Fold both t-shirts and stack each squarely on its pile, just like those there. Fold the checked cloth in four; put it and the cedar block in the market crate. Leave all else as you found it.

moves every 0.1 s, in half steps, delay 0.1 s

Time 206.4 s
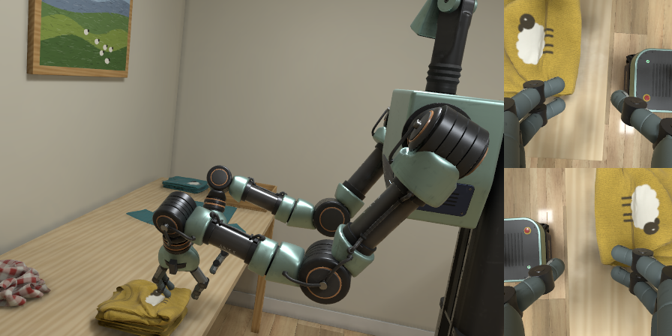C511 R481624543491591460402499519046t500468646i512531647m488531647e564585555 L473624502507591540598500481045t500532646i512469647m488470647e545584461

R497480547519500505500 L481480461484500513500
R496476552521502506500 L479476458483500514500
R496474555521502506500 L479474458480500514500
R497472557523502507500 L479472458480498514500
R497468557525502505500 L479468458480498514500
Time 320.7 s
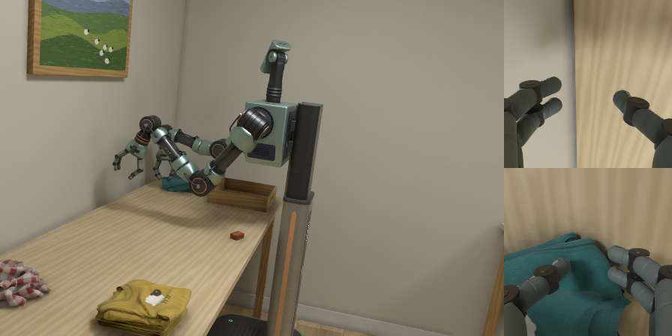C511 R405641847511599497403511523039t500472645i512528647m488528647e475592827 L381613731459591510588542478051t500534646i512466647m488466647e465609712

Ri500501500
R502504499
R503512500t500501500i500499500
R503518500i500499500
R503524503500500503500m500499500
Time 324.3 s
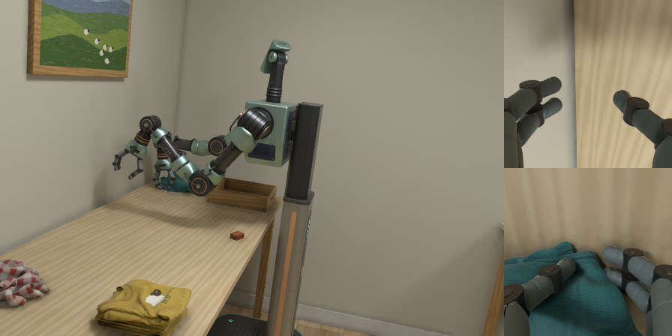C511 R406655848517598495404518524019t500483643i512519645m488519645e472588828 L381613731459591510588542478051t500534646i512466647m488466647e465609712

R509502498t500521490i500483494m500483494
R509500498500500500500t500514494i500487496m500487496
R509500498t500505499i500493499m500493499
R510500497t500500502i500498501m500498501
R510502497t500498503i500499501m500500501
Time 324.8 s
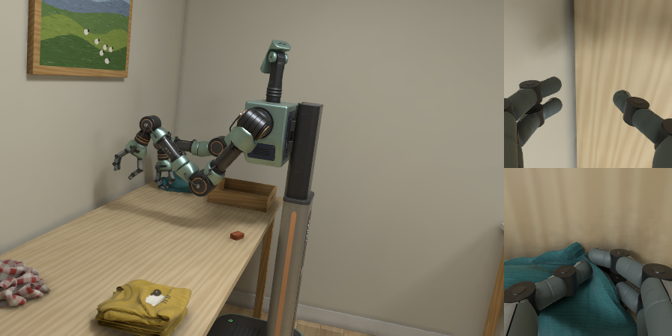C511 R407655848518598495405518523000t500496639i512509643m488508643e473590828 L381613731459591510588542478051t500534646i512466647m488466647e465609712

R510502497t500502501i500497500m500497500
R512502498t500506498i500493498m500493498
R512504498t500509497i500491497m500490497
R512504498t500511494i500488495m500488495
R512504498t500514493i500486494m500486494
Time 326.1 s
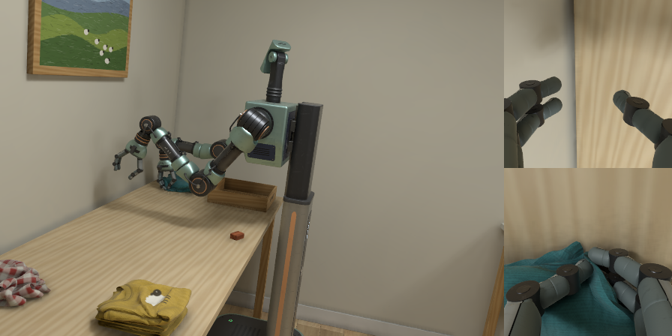C511 R409654847517598496404517523000t500497641i512508644m488508644e476594827 L381613731459591510588542478051t500534646i512466647m488466647e465609712

R502466496502500509500t500510495i500488495m500489496
R503456497503500513500t500504499i500493498m500494498
R504446502503500516500t500502500i500495499m500495499
R509444505505500519500t500504499i500494498m500494498
R513444507505500522500t500506497i500492497m500492497
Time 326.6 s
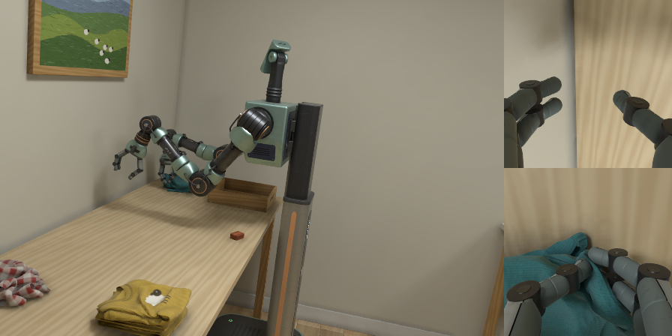C511 R409643848505600499403505524000t500496642i512508645m488508645e482600827 L381612731459591510588542478051t500534646i512466647m488466647e465609712

R516444510506500523500t500509496i500490496m500490496
R519444513507500525500t500512494i500488494m500488495
R520446512506500526500t500514493i500486494m500486494
R520446512506500526500t500515491i500485492m500485493
R519446513506500526500t500517490i500483492m500484492
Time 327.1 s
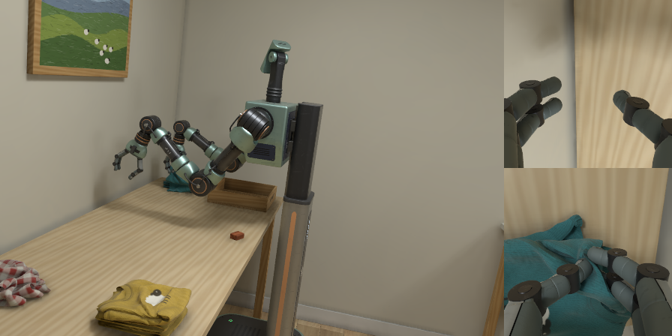C511 R413629851482598505405481523000t500497642i512508646m488507645e493608830 L381613731459591510588542478051t500534646i512466647m488466647e465609712

R519448513506500523500t500518489i500482491m500483491
R519446513506500523500
R519446513506500523500
R519448513503500523500
R520450512505500522500
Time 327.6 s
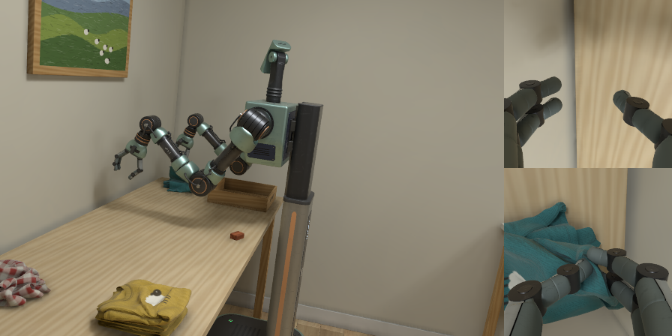C511 R417616855461592510411460522000t500497642i512507646m488507645e503610839 L381613731459591510588542478051t500534646i512466647m488466647e465609712

R519456510505500519500
R515462509504500517500
R512472508502500512500
R509480505502498509500
hold
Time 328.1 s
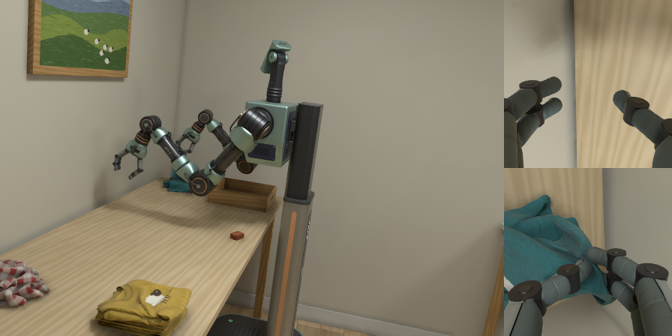C511 R420607857449585512417448520000t500497642i512507646m488506645e510609847 L381612731459591510588542478051t500534646i512466647m488466647e465609712

hold
hold
hold
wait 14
R499490498501502502500
R497480500501502504500
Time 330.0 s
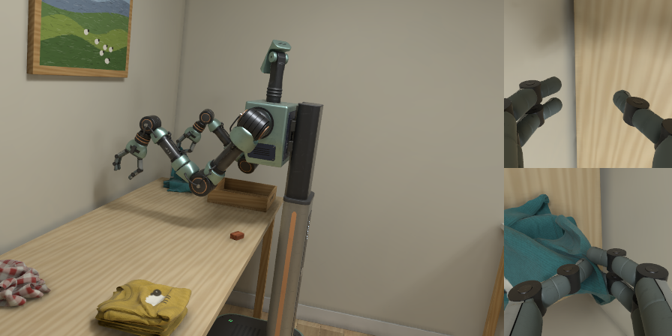C511 R420607857449585512417447520000t500497642i512507646m488506645e511609848 L381613731459591510588542478051t500534646i512466647m488466647e465609712

R494468499502502506500
R493462498503500507500
R490450498505500509500
R487442497506502511500
R486432499506502513500
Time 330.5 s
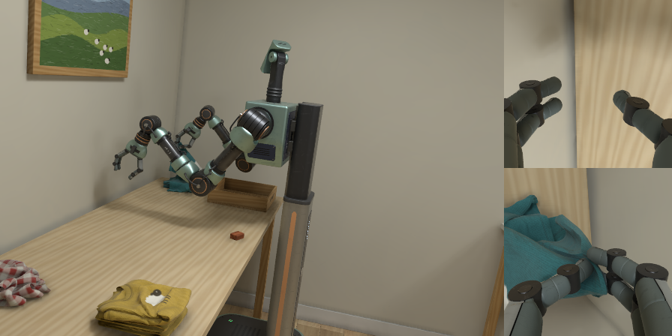C511 R418599857445582515420443519000t500497642i512507646m488506645e507607848 L381613731459591510588542478051t500534646i512466647m488466647e465609712

R486426499507502515500
R489422499508502516500
R490420498507504518500
R492420496505504516500
R493420495505504516500
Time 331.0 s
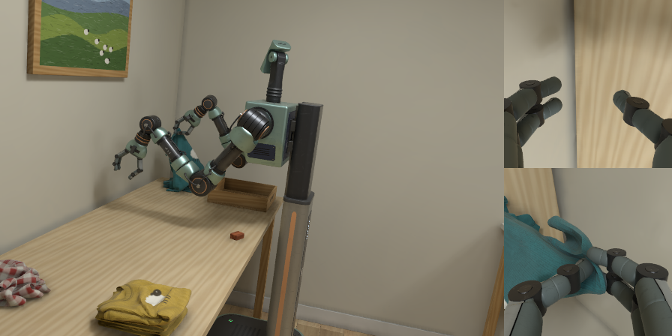C511 R414581858435573521429432517000t500497642i512507646m488506645e499602848 L381613731459591510588542478051t500534646i512466647m488466647e465609712

R493420495507504518500
R496420495505504519500
R496422495505504519500
R497420497505504519500
R499422496505504519500
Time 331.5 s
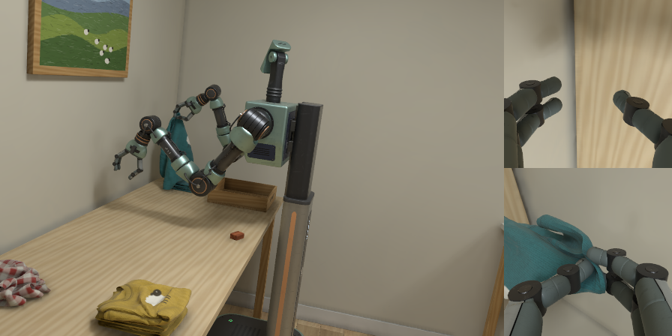C511 R412558857424559527443420516000t500497642i512507646m488506645e488595846 L381613731459591510588542478051t500534646i512466647m488466647e465609712

R499420496506504521500
R502420496506504521500
R503418497506504521500
R503420497505504519500
R503422497505504519500
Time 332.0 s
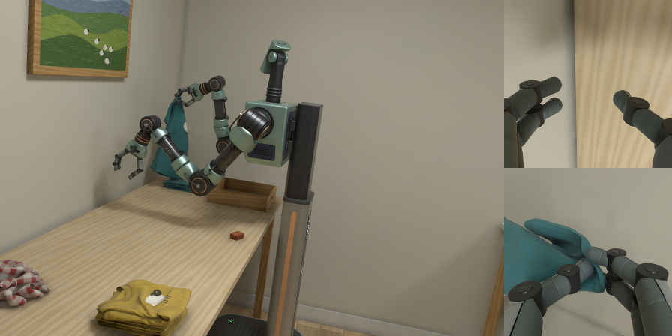C511 R411540857417546532456411514000t500497642i512507646m488506645e481589845 L381613731459591510588542478051t500534646i512466647m488466647e465609712

R503422497505502519500
R503422497508502519500m500484492
R503428497507502518500
R503434497505502516500
R502446499504502512500
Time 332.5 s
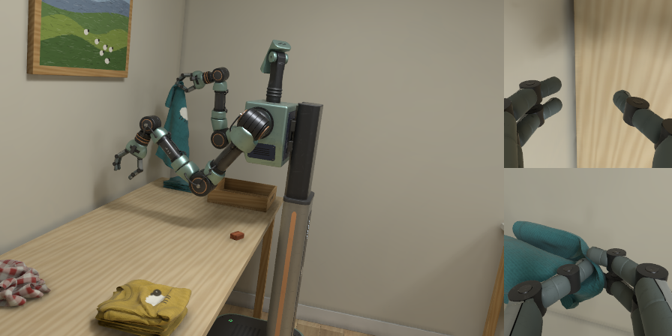C511 R411520857411530536472405510000t500497642i512507645m488506645e474580843 L381613731459591510588542478051t500534646i512466647m488466647e465609712

R503456500503502510500
R503466497502502509500
R503476497503500507500
R503486497
R504494499501500502500
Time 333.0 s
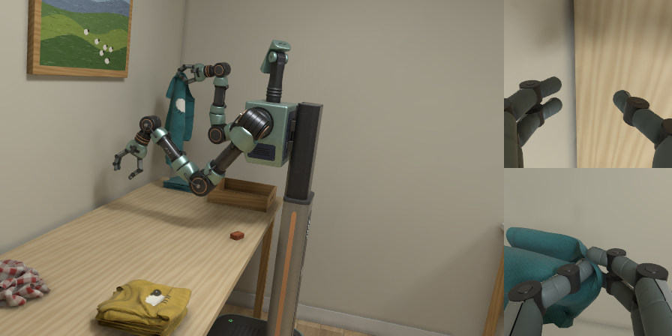C511 R411510857410521537480402507000t500497642i512507645m488506645e470576842 L381613731459591510588542478051t500534646i512466647m488466647e465609712

hold
hold
hold
hold
hold
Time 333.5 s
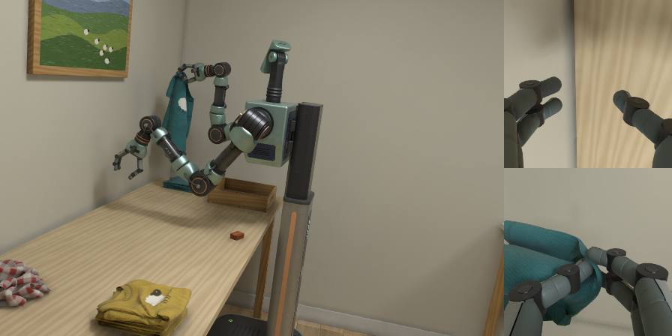C511 R411509857410520538481402507000t500497642i512507645m488506645e470576842 L381613731459591510588542478051t500534646i512466647m488466647e465609712

B499502501
B497508504
B493517507
R502494490 B489526511
B486535515
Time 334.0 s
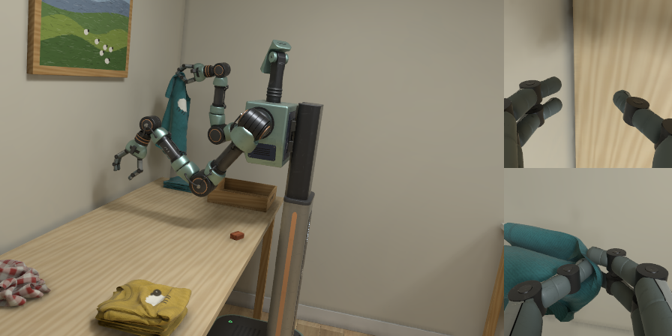C511 R410510852409521536481402507000t500497642i512507645m488506645e469575834 L381612725459591509588542479051t500534646i512466647m488466647e467609704

B483542518
B480548521
B477554524
B475559526
B474563527
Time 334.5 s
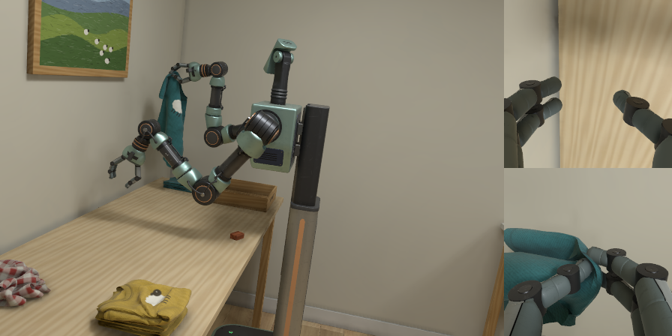C511 R407509816407521529480402506000t500497642i512507645m488506645e468575801 L388613687458591506590542486051t500534646i512466647m488466647e475609671

B472565529
B471568530
B471567529
B472567529
B473563528
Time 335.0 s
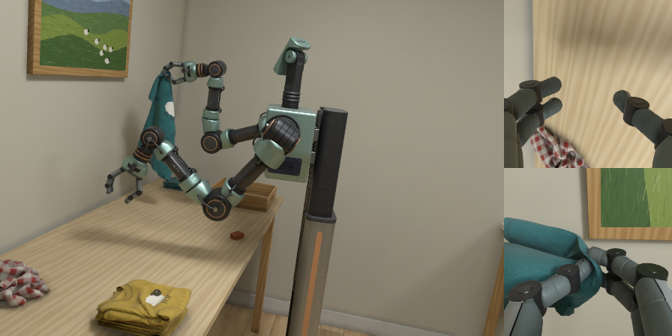C511 R408509764404521520480402503000t500497642i512507645m488506645e469575756 L402613635458591502591542495051t500534646i512466647m488466647e490609628

B474560527
B476557525
B478552523
B480547521
B484538517
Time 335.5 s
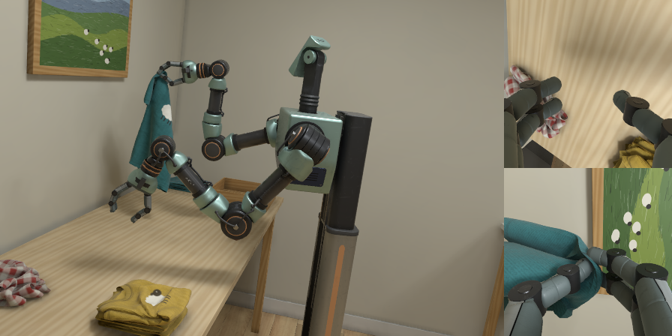C511 R412509720403520511480402501000t500497642i512507645m488506645e474576720 L418613590458591499591542504051t500534646i512466647m488466647e506609593

B488531514
B491524511
B494515507
hold
hold
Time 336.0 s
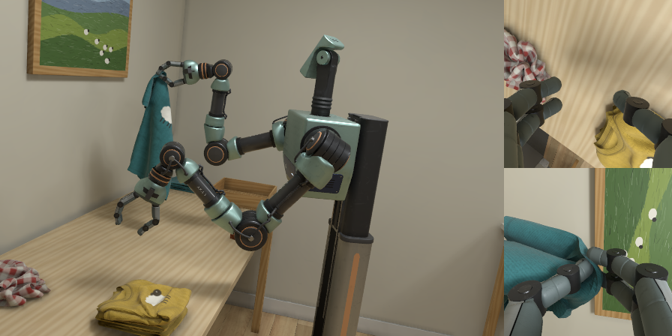C511 R416509700402520507480402500000t500497642i512507645m488506645e477576706 L427613571458591497590542508051t500534646i512466647m488466647e513609581

hold
hold
hold
hold
hold
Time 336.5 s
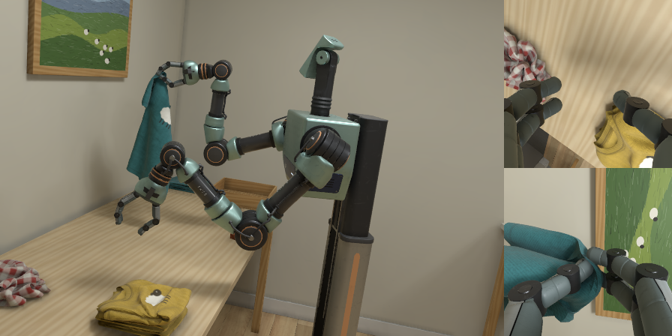C511 R415509702402520507479402501000t500497642i512507645m488506645e476575706 L427613573458591497590542507051t500534646i512466647m488466647e513609581

hold
hold
hold
hold
hold
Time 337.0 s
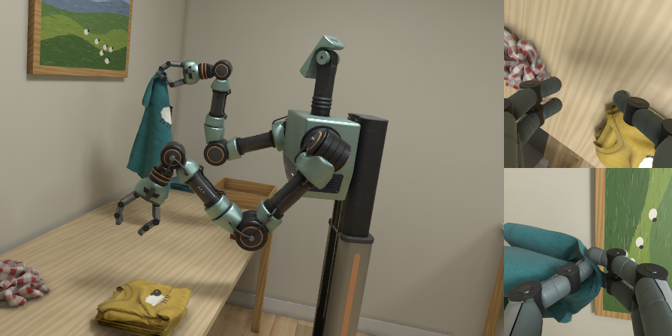C511 R415509701402520507480402501000t500497642i512507645m488506645e476575706 L427613573458591497590542507051t500534646i512466647m488466647e513609581

hold
hold
hold
hold
hold
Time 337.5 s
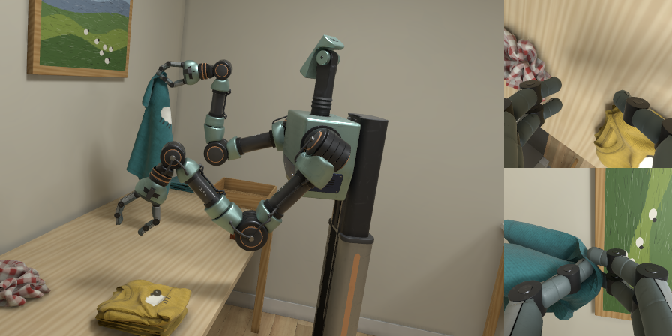C511 R415509701402520507480402501000t500497642i512507645m488506645e476575706 L427613572458591497590542507051t500534646i512466647m488466647e513609581

hold
hold
hold
hold
hold
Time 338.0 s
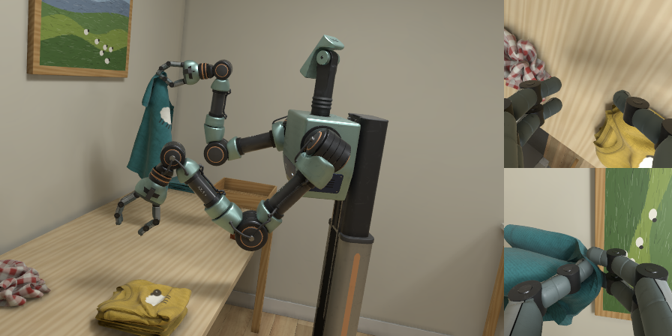C511 R415509701402520507480402501000t500497642i512507645m488506645e476575706 L427613572458591497590542507051t500534646i512466647m488466647e513609581

hold
hold
hold
hold
hold
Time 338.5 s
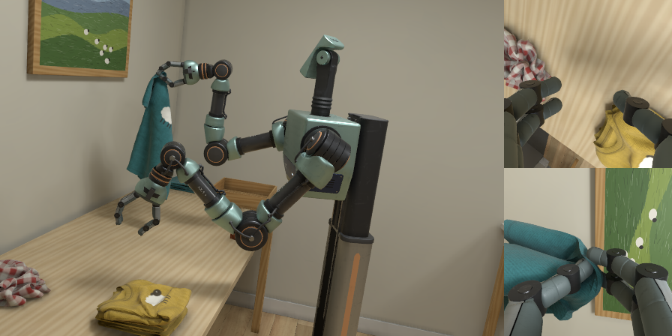C511 R415509701402520507480402501000t500497642i512507645m488506645e476575706 L427613572458591497590542507051t500534646i512466647m488466647e513609581

hold
hold
hold
hold
hold
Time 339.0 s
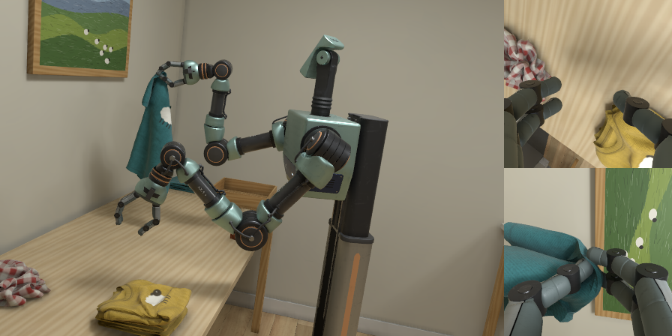C511 R415509701402520507480402501000t500497642i512507645m488506645e476575706 L427613572458591497590542507051t500534646i512466647m488466647e513609581

hold
hold
hold
hold
hold
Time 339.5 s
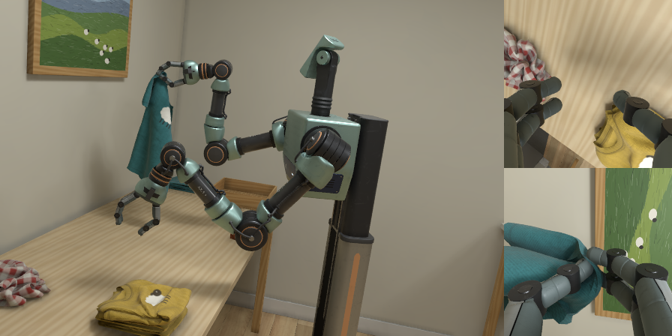C511 R415509701402520507480402501000t500497642i512507645m488506645e476575706 L427613572458591497590542507051t500534646i512466647m488466647e513609581

hold
hold
hold
hold
hold
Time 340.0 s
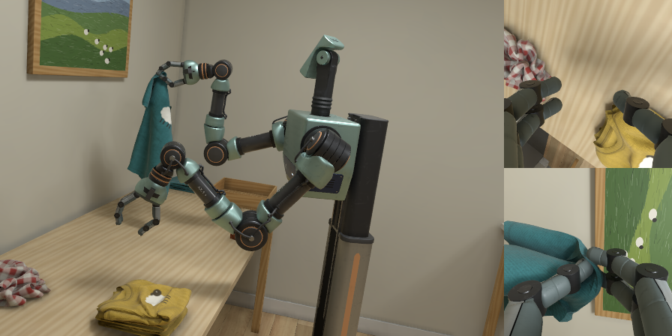C511 R415509701402520507480402501000t500497642i512507645m488506645e476575706 L427613572458591497590542507051t500534646i512466647m488466647e513609581

hold
hold
hold
hold
hold
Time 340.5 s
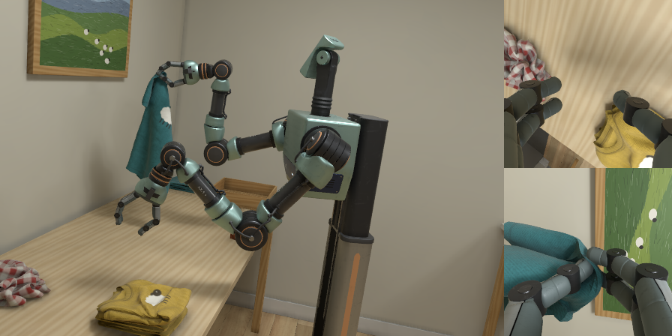C511 R415509701402520507480402501000t500497642i512507645m488506645e476575706 L427613572458591497590542507051t500534646i512466647m488466647e513609581

hold
hold
hold
hold
hold
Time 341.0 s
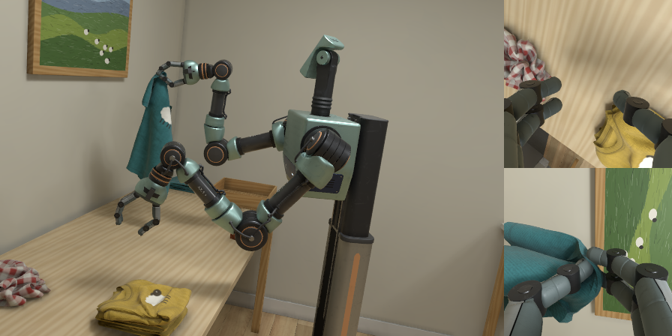C511 R415509701402520507480402501000t500497642i512507645m488506645e476575706 L427613572458591497590542507051t500534646i512466647m488466647e513609581

hold
hold
hold
hold
R504498502500498500500
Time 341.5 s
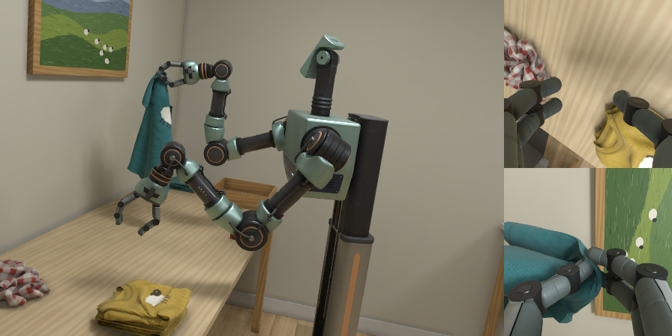C511 R415509701402520507480402501000t500497642i512507645m488506645e476575706 L427613572458591497590542507051t500534646i512466647m488466647e513609581

R505498506500496500500
R505498509500492500500
R504500512500490500500
R503500513498490501500
R504500515500488503500
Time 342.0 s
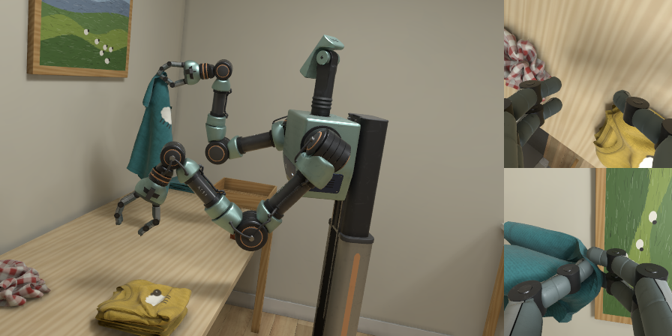C511 R416509703402521501479402499000t500497642i512507645m488506645e479575717 L427613572458591497590542507051t500534646i512466647m488466647e513609581

R504502515501484502500
R507502518500482500500
R508504519500480500500
R508506519498478501500
R507508518498476501500
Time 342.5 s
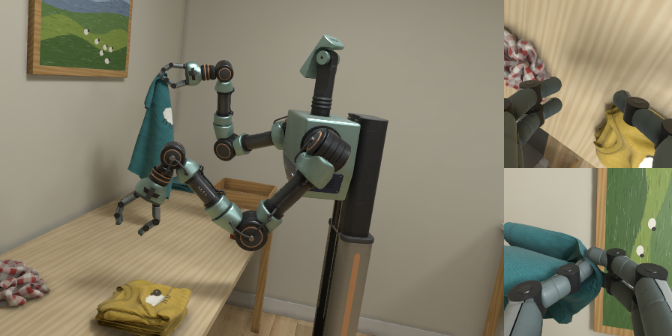C511 R416511707403520487480402496000t500497642i512507645m488506645e491573741 L427613572458591497590542507051t500534646i512466647m488466647e513609581

R507508518498474501500
R507510518498472501500
R508512516498470501500
R508514516498468501500
R510516515500466503500
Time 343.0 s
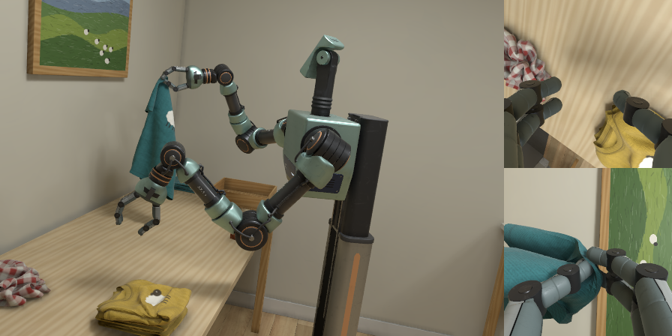C511 R418514712408519464482402494000t500497642i512507645m488506645e514563763 L427612573458591497590542507051t500534646i512466647m488466647e513609581

R509518514500464503500
R507520512498464501500
R506522511498464501500
R509524508498464501500
R511526507498466501500
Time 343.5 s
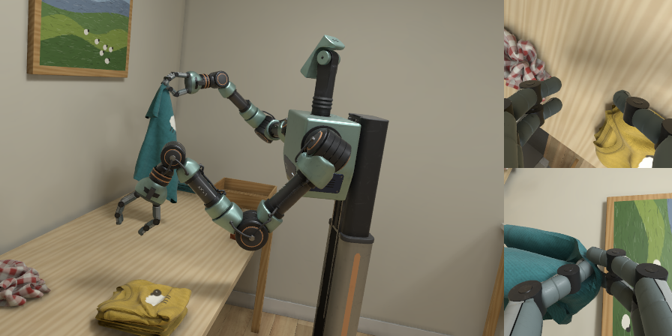C511 R419520715423517438486401490000t500497642i512507645m488506645e526555770 L427612573458591497590542507051t500534646i512466647m488466647e513609581

R511528504498466501500
R511528501501468502500
R510528500501468502500
R510528500500470500500
R512530498500472500500
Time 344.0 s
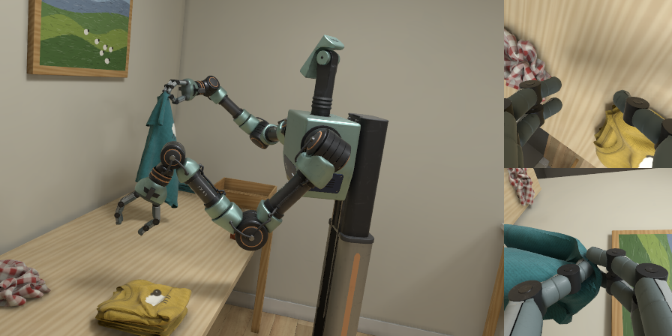C511 R421527716444516419491401487000t500497642i512507645m488506645e518565765 L427612573458591497590542507051t500534646i512466647m488466647e513609581

R512530498503476500500
R512532496503480500500
R511532491504482499500
R511536486503484497500
R511540476504486499500
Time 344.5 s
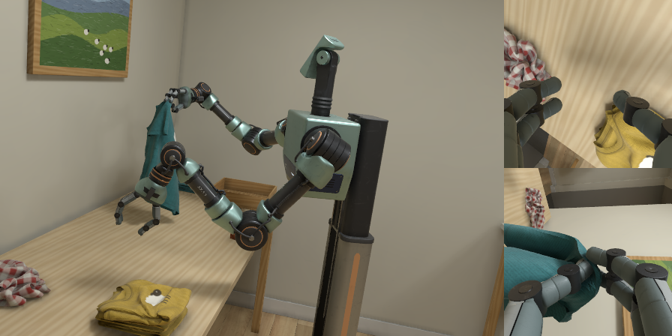C511 R423536715461518410493402484000t500497642i512507645m488506645e512570760 L427612573458591497590542507051t500534646i512466647m488466647e513609581

R512544467504488499500
R513548459506490498500
R513550453506492498500
R513554446506492498500
R513554443506494498500
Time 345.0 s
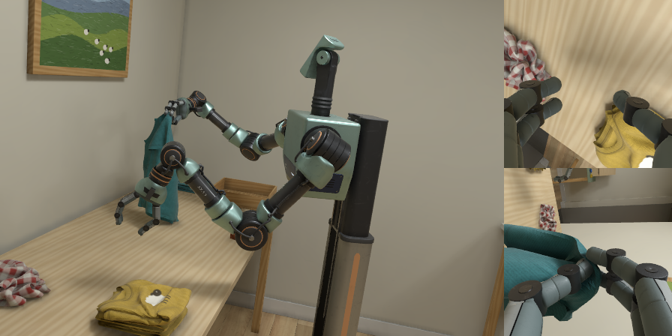C511 R425548707469521407493402480000t500497642i512506645m488506645e512575758 L427613573458591497590542507051t500534646i512466647m488466647e513609581

R513556440506496498500
R512556439507496499500
R512554439507496499500
R513554440509496498500
R513554443509498498500
